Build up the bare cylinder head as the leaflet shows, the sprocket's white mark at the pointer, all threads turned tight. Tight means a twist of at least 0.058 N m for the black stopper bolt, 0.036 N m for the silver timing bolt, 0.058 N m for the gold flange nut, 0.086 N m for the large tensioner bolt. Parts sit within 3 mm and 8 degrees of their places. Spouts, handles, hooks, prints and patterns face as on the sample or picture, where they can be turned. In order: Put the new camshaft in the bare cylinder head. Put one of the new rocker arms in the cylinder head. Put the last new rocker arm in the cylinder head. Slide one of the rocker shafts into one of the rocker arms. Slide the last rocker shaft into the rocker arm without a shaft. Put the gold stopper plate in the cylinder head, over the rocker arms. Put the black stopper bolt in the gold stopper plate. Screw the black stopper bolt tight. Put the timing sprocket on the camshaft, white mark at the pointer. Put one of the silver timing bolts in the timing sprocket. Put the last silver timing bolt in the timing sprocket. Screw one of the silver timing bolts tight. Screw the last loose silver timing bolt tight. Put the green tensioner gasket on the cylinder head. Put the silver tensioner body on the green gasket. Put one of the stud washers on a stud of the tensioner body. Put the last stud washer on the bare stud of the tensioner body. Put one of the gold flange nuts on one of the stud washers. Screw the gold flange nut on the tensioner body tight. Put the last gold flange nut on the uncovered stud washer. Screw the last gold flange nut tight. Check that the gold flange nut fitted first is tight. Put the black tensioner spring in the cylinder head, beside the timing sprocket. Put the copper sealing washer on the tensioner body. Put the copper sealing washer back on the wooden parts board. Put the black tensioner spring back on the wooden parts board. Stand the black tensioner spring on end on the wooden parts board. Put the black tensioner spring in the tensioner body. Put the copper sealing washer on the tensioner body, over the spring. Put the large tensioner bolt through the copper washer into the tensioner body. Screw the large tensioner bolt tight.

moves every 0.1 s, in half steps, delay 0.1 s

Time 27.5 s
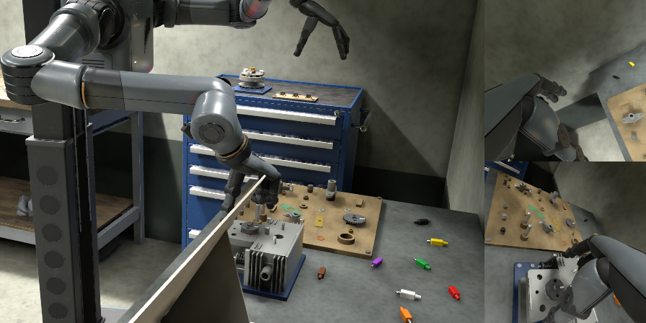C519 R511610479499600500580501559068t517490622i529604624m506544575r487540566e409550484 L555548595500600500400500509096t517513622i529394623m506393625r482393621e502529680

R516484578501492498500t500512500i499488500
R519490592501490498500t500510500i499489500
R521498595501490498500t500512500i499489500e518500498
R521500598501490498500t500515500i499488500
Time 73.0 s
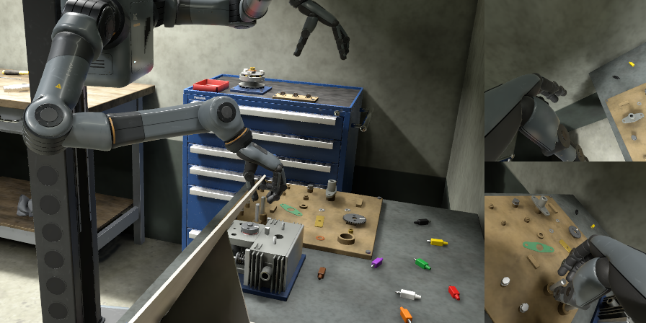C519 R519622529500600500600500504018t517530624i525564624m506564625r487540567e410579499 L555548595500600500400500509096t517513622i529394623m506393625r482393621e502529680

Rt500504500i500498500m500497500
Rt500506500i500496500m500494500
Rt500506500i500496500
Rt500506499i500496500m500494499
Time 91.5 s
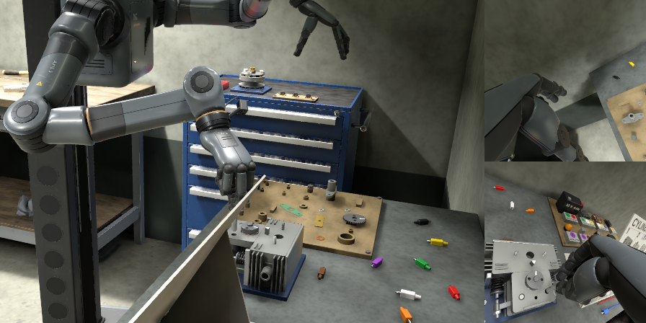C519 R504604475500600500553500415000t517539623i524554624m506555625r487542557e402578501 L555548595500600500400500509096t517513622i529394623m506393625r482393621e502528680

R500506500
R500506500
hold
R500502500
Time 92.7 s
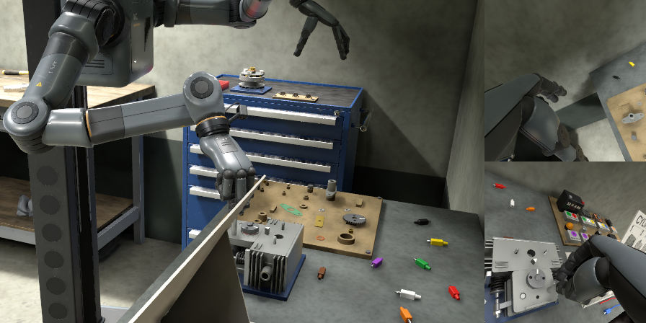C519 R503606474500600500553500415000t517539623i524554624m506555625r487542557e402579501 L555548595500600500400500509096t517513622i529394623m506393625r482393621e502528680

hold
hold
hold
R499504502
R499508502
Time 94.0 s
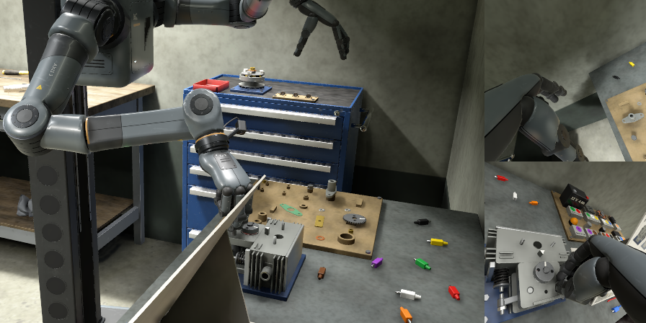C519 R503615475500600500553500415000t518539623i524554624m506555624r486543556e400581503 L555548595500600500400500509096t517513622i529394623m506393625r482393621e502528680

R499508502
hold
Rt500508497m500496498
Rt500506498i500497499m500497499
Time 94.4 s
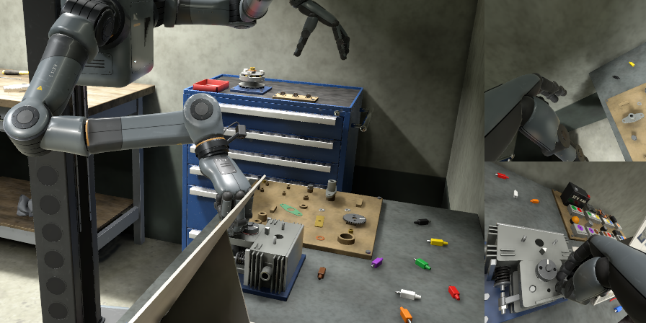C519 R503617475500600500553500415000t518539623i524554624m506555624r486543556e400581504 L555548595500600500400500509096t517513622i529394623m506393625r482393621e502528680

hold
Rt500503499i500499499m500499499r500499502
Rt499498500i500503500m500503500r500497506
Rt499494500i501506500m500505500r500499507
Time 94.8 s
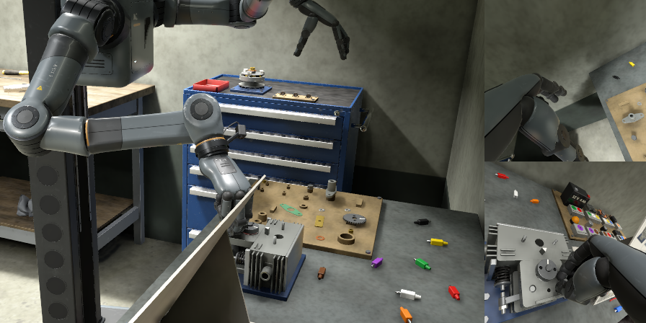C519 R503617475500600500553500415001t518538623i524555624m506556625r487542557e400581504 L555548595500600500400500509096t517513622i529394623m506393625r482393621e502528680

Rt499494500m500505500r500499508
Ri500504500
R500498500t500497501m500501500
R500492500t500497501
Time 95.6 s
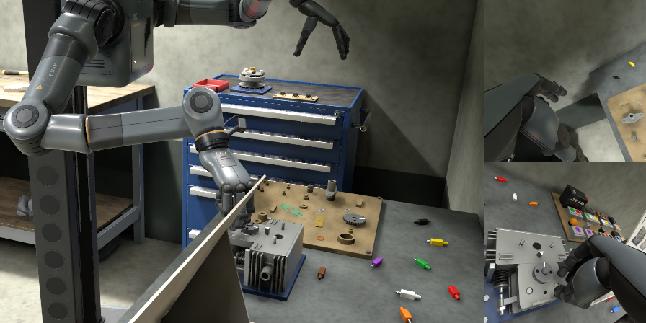C519 R503612475500600500553500415013t517532624i525561624m506561625r487540566e401581503 L555548595500600500400500509096t517513622i529394623m506393625r482393621e502528680

R500492500
Re497494493
hold
hold
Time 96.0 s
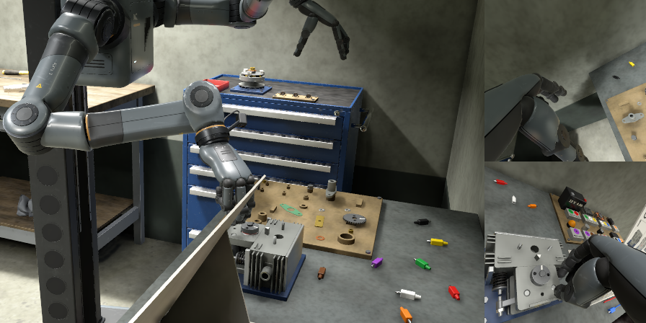C519 R503611475500600500553500415012t517533624i525561624m506561625r487540566e401580502 L555548595500600500400500509096t517513622i529394623m506393625r482393621e502529680

Ri500501500
Rt500495501i501507502m500497498
Rt499482502i502521503m500486486
Rt499466501i503534501m500481467
Rt500463498i503534498m500487458
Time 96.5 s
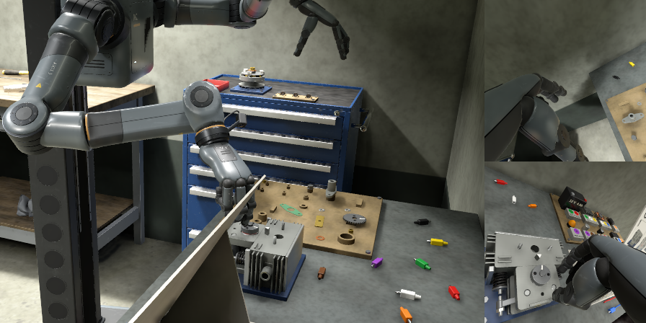C519 R503611475500600500553500415025t516521626i526576627m506551615r487540566e401580502 L555548595500600500400500509096t517513622i529394623m506393625r482393621e502529680

Rt501472496i502523496m500498468
Rm500502484
hold
hold
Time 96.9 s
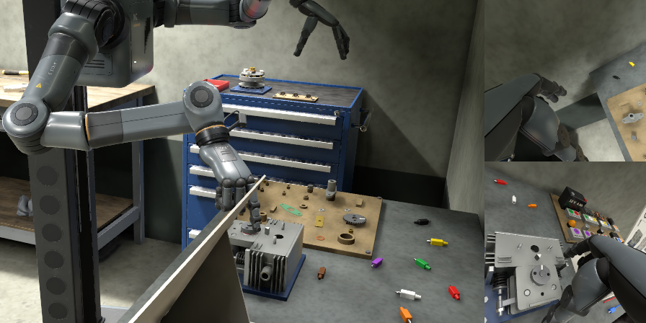C519 R503611475500600500553500415070t517488622i529605624m506544576r487540566e401580502 L555548595500600500400500509096t517513622i529394623m506393625r482393621e502529680

R502492504500498500500
R509484509500496500500t500509502i499493502
R523478523500494500500t500514502i499487502
R540478540500490500500t500516498i499485500
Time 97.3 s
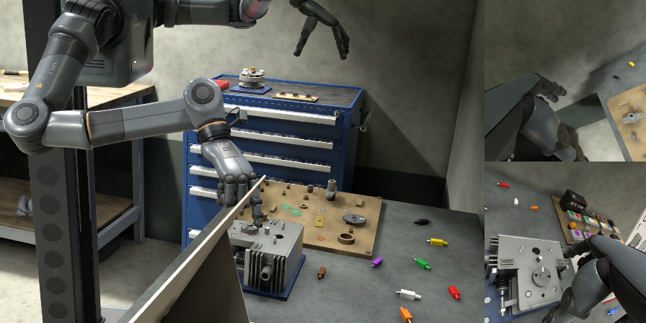C519 R505609476500600500554500416064t517492623i529601625m506544575r487540566e401579502 L555548595500600500400500509096t517513622i529394623m506393625r482393621e502529680

R556484556500484500500t500512494i499490497
R564494565500482500500t500511488i499491491
R568502570500482500500t500512487i499489485
R568508570500482500500t500511490i499490487
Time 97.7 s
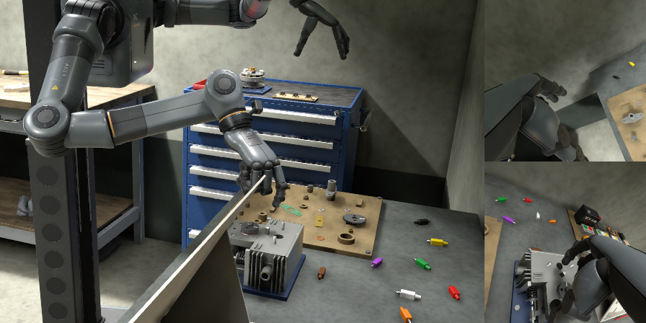C519 R517606488500600500564500423036t517511615i527583619m506544575r487540566e411580500 L555548595500600500400500509096t517513622i529394623m506393625r482393621e502529680

R568510570501482498500t500510495i499490493
R569514568501482498500t500507498i499490498
R568520570500482500500i500495500e562504512
R566524569500482500500i500496500
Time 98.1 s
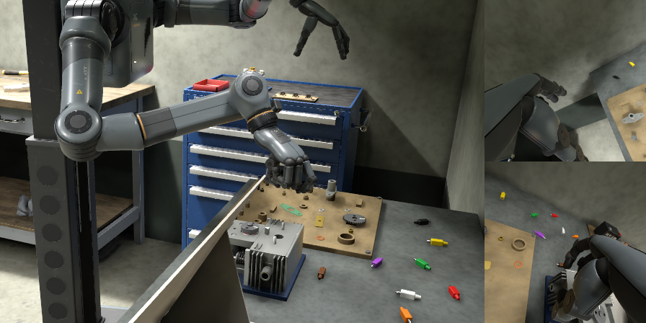C519 R532609503500600500573500432018t517522607i526570609m506544575r487540566e425582502 L555548595500600500400500509096t517513622i529394623m506393625r482393621e502529680

R564532565501482498500
R562542561501482498500t500501500
R552554554501482498500t500498500
R545564547501482498500t500502500i500496499m500500499r500500499
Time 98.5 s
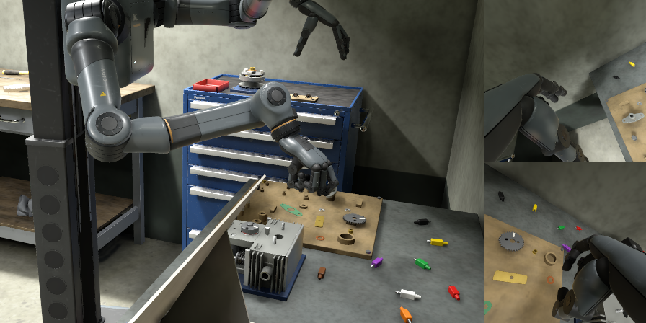C519 R546617517500600500582500443015t517524607i526567609m506544575r487540566e438583507 L555548595500600500400500509096t517513622i529394623m506393625r482393621e502529680

R533570533501484498500t500499500i500499500m500501500r500500501
R519570521501486498500t500504499i500497499m500500499r500500499
R507554510501490498500t500501500i500502500m500500501r500500501
R500532503
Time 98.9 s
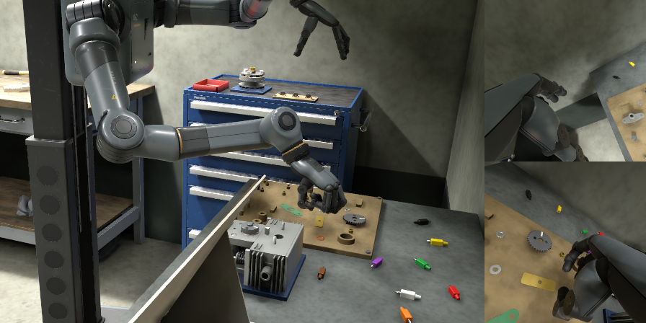C519 R552631524500600500588500452013t517525607i526565608m506544574r487540566e442586512 L555548595500600500400500509096t517513622i529394623m506393625r482393621e502529680

R500514500i500502501
hold
hold
hold
R500504500
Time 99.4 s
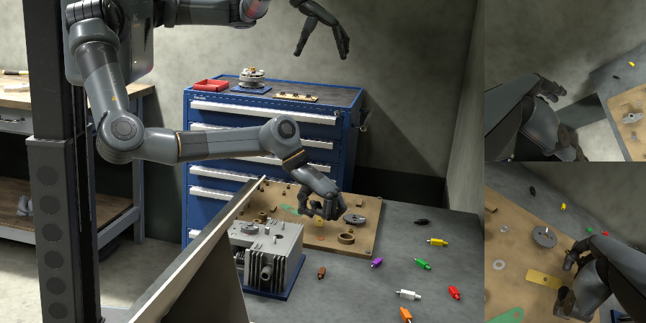C519 R552634524500600500588500453014t517525607i526567609m506544575r487540567e442587513 L555548595500600500400500509096t517513622i529394623m506393625r482393621e502529680

R500510500
R499518502499498502500
R500522500
R500518500500500500500
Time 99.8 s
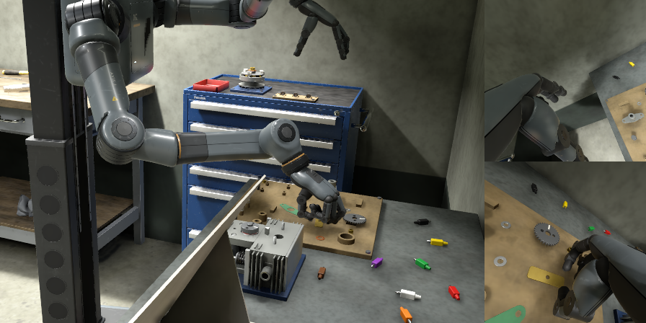C519 R552637524500600500589500454014t517525607i526567609m506544575r487540567e442587514 L555548595500600500400500509096t517513622i529394623m506393625r482393621e502529680

R500510500
R499506502
hold
hold
Rt500503500i500497500
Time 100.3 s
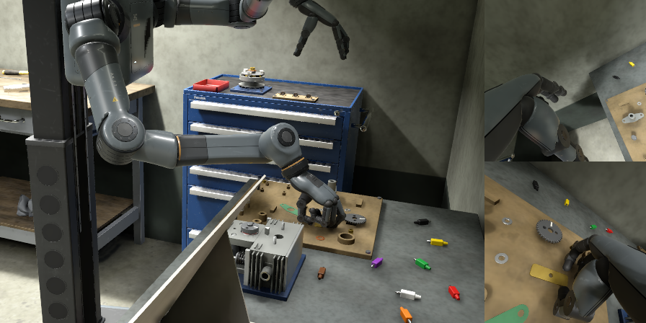C519 R552639524500600500589500453014t517525607i526567609m506544575r487540567e442588514 L555548595500600500400500509096t517513622i529394623m506393625r482393621e502529680

Rt500505500i500495500
hold
Ri500495500
Ri500495500
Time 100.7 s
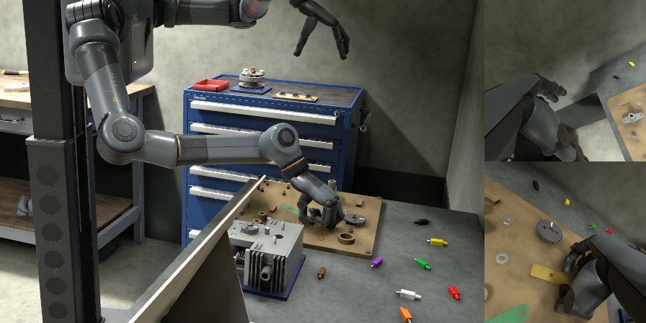C519 R552639524500600500589500453007t517529607i525562609m506544575r487540567e442588514 L555548595500600500400500509096t517513622i529394623m506393625r482393621e502529680

Rt500502500i500495500
Rt500499500i500499500
Rt501503498i500496497m500500498r500500498
Rt501508496i499492495m500500497r500500497
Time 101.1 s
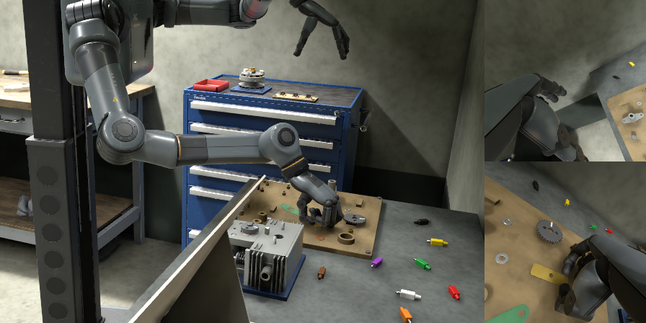C519 R552639524500600500589500453005t517530607i525559609m506544575r487540567e442588514 L555548595500600500400500509096t517513622i529394623m506393625r482393621e502529680

Rt501509496i499491495m500500497r500500497
R500500500t501511496i499490495m500500497r500500497
R500498500m500500497r500500497
R500494500m500500497r500500497e500494493
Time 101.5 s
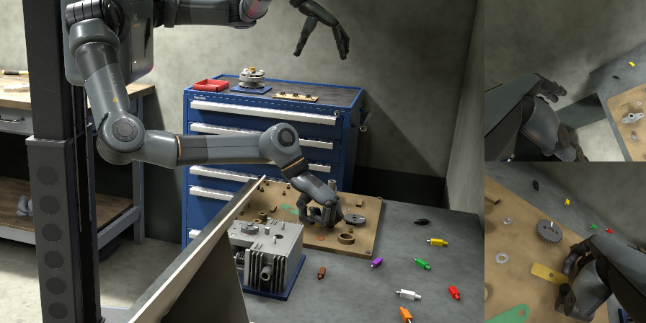C519 R552639524500600500589500453005t518530607i525559609m506544571r487541563e442588514 L555548595500600500400500509096t517513622i529394623m506393625r482393621e502529680

R501486498m500500497r500500497
R500478500
R500478500m500500497r500501497
R500482500
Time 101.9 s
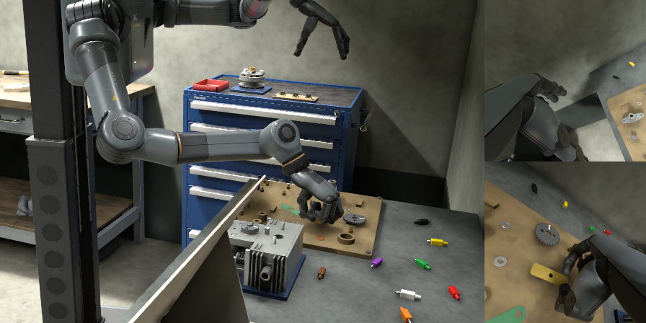C519 R552636524500600500589500454005t517530608i525559609m506544568r487541560e442587513 L555548595500600500400500509096t517513622i529394623m506393625r482393621e502529680

R500490500m500500497r500501498
R500496500
hold
Rm500501499r500501499
R500498500
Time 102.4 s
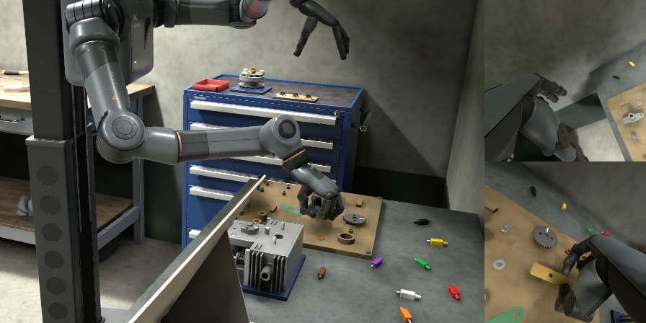C519 R552634524500600500589500453005t517530608i525559609m506544564r487542557e442586513 L555548595500600500400500509096t517513622i529394623m506393625r482393621e502529680

R498490499
R493478495
R485458487
R476444475
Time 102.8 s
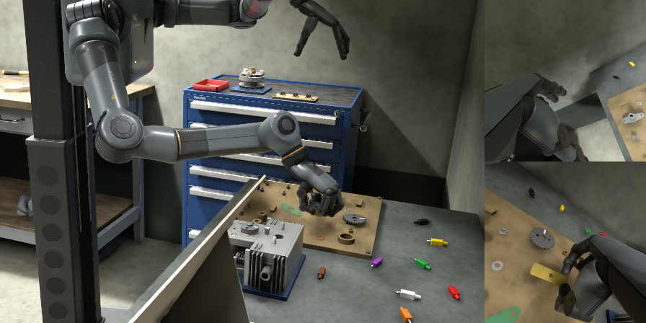C519 R551631523500600500589500453006t517530608i525559609m506545564r486543556e442586512 L555548595500600500400500509096t517513622i529394623m506393625r482393621e502529680

R462440461502502501500
R450446450
R441456441502502501500
R436466438
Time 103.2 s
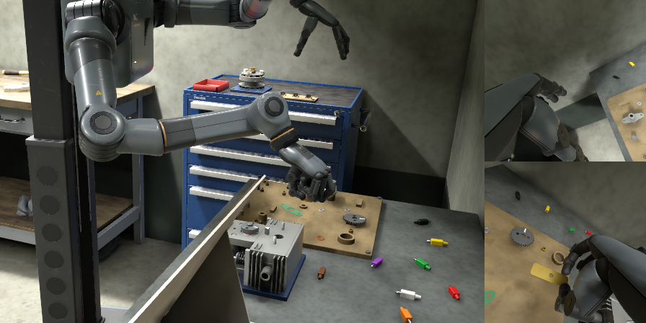C519 R543619514500600501588500453006t517530608i525559609m506545564r486543556e435583505 L555548595500600500400500509096t517513622i529394623m506393625r482393621e502529680

R436476435500502500500e432474464
R436482435
R434486434502502501500
R434490434
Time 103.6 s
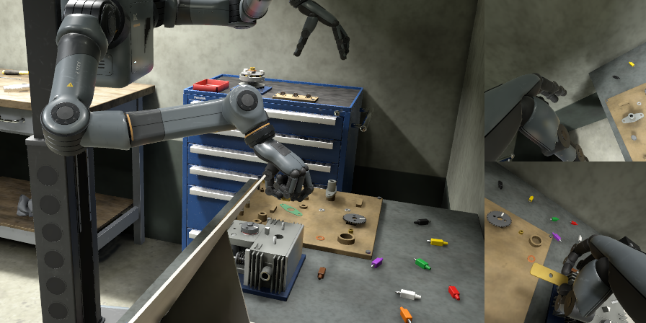C519 R529614500500600501587500452006t517530608i525559609m506545564r486543556e420578498 L555548595500600500400500509096t517513622i529394623m506393625r482393621e502529680

R434492434
R434494434499502502500
R434498431
R436502435502502501500
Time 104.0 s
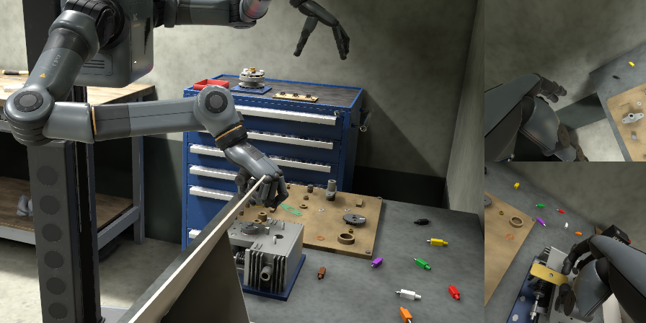C519 R514612486500600502587501450006t517530608i525559609m506545564r486543556e404573496 L555548595500600500400500509096t517513622i529394623m506393625r482393621e502529680

R444510444
R455518453
R470520469500502500500
R486516485
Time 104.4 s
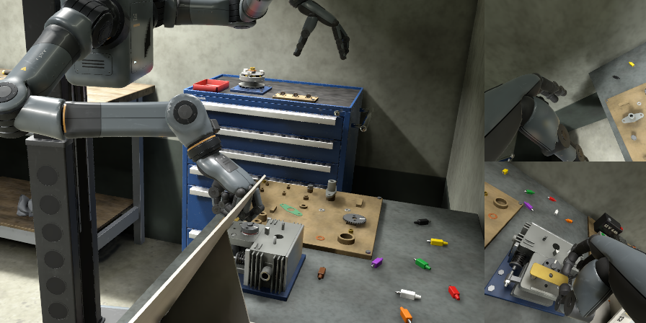C519 R503615474499600503587502450006t517530608i525559609m506545564r486543556e393569497 L555548595500600500400500509096t517513622i529394623m506393625r482393621e502529680

hold
hold
hold
hold
R500506503496498502500
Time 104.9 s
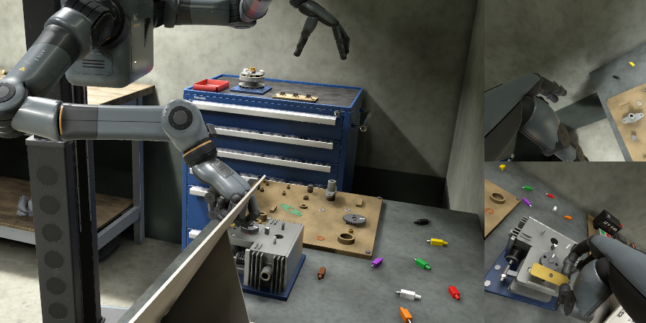C519 R502616473500600503586502449006t517530608i525559609m506545564r486543556e391570498 L555548595500600500400500509096t517513622i529394623m506393625r482393621e502529680

R502512504
R500516503496498502500
R500518503497498500500
R500514503
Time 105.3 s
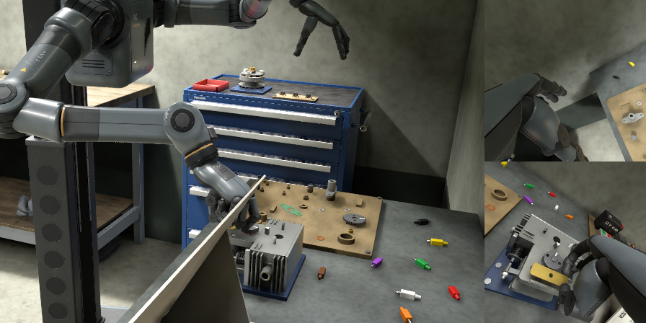C519 R502619474498600500587502450006t517530608i525559609m506545564r486543556e392570498 L555548595500600500400500509096t517513622i529394623m506393625r482393621e502529680

R500508500
R499506502
hold
hold
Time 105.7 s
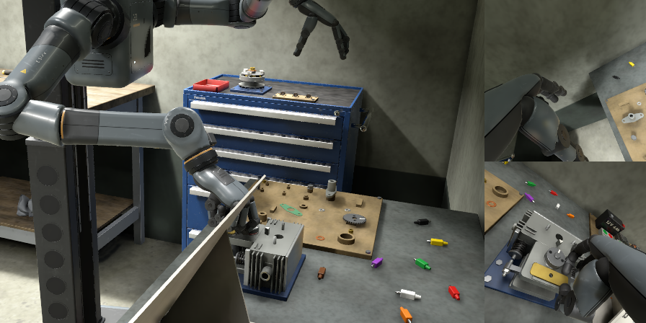C519 R502620474499600500587501451006t517530607i525559609m506545564r486543556e392571498 L555548595500600500400500509096t517513622i529394623m506393625r482393621e502529680

Rt501506498i500495498
Rt501500500i500499500
Rt500499500i500501500
Rt500498500i500502500
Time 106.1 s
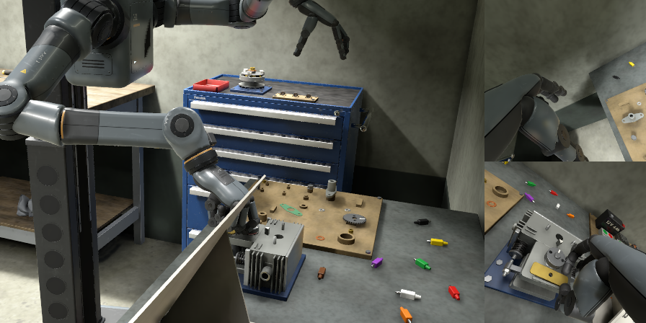C519 R502620474499600500587501451006t517530607i525559609m506545564r486543556e392571498 L555548595500600500400500509096t517513622i529394623m506393625r482393621e502529680

Rt500497500i500503500
Rt500496500i500504500
Rt500494501i500505500
Rt500495501
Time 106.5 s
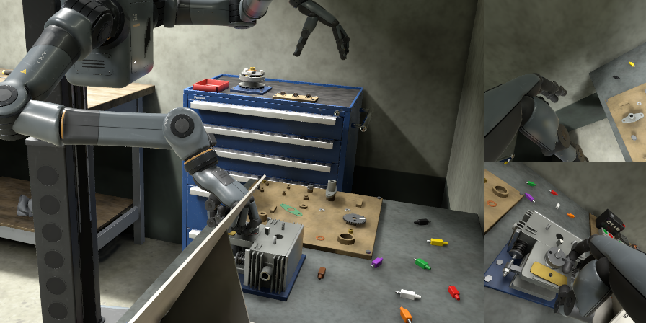C519 R502621474498600500587501451010t517527607i525563609m506545564r486543556e392571498 L555548595500600500400500509096t517513622i529394623m506393625r482393621e502529680

Rt500496501i500503500
Rt500500501
R500496500t500502500
R501488498
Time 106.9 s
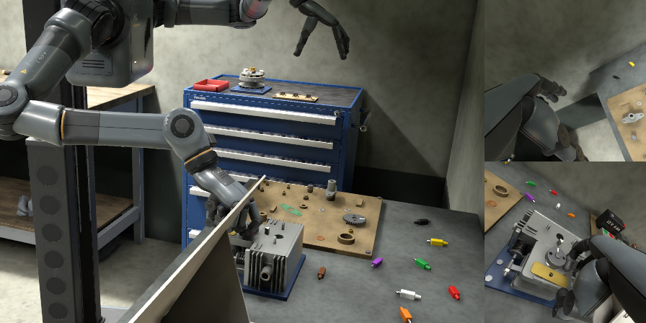C519 R502621474498600500587501451016t517523608i526566609m506545564r486543556e392571498 L555548595500600500400500509096t517513622i529394623m506393625r482393621e502529680

R500478497
R500470497i500499500
R498476499t500501500i500501500m500499502r500499502
R498488499i500499500m500499505r500499505
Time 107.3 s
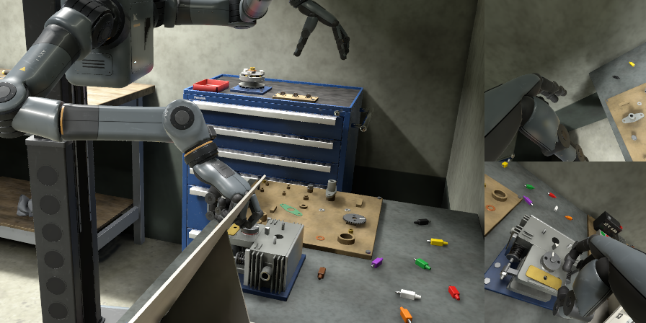C519 R502616473498600500587501451014t517525608i526566609m506545564r486543557e392570497 L555548596500600500400500509096t517513622i529394623m506393625r482393621e502529680

Ri500499500m500500506r500499505
Rt500501500i500499500m500500506r500499506
Rm500500506r500499505
Rt500500501i500502502m500500504
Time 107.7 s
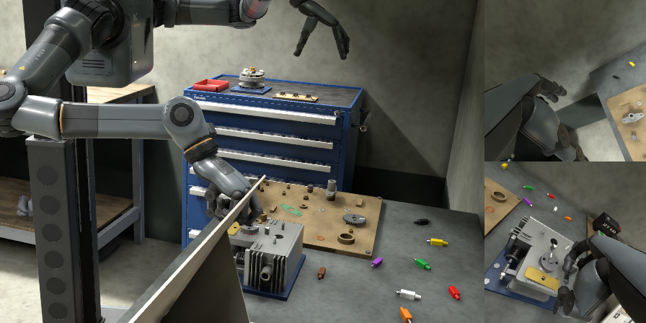C519 R502615473498600500587501451012t518526608i526566609m506544571r487541563e392569497 L555548595500600500400500509096t517513622i529394623m506393625r482393621e502529680

Rt499494507i500510510m500500502
Rt499480515i502524516
Rt500471514i503531512m500500501r500500501
Rt500469506i502525504
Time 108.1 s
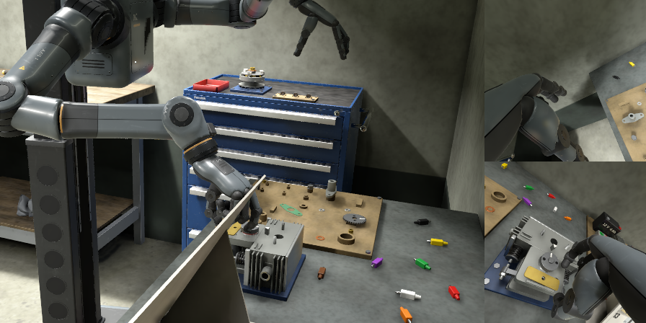C519 R502615473498600500587501451035t516513620i527585624m506544574r487541566e392569497 L555548595500600500400500509096t517513622i529394623m506393625r482393621e502529680

Ri501514499
Rt500490498
Ri500502499
hold
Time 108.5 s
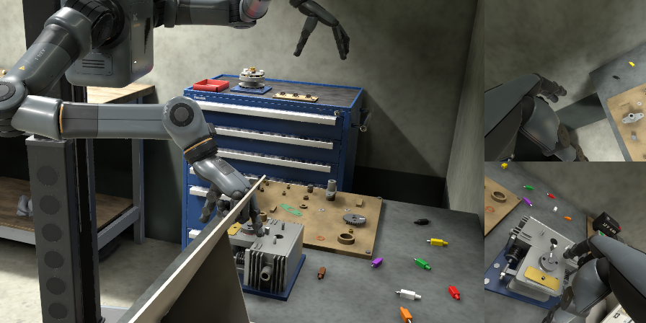C519 R502615473498600500587501451070t516487622i529603624m506544575r487541566e391569497 L555548595500600500400500509096t517513622i529394623m506393625r482393621e502529680

R500496500500494500500
R502488501500484500500
R502480501500468500500t500505502i500497500e494464481
R503476502498452499500t500511502i499492500
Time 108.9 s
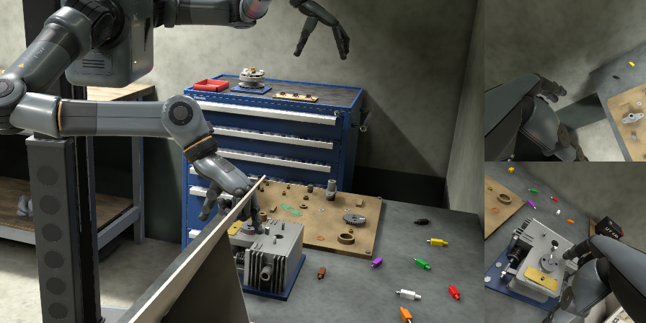C519 R502614473498600500591501458069t517487622i529601625m506544575r487541566e391568496 L555548595500600500400500509096t517513622i529394623m506393625r482393621e502529680

R507474505500444497500t500511501i499491499
R511474505501440498500t500511501
R517476507501438498500i499493499
R522482511501438498500i499489500
